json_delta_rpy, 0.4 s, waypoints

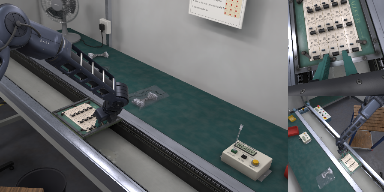R 433 705 23, -37 37 -85, 71 71 0, 30. Camera 628 -466 853, -1 86 -51, 100 3 3

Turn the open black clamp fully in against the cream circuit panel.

{"arm": {"position": {"x": 0.2, "y": 1.8, "z": -3.3}, "rotation": {"roll": 7.5, "pitch": 7.3, "yaw": 0.6}}}
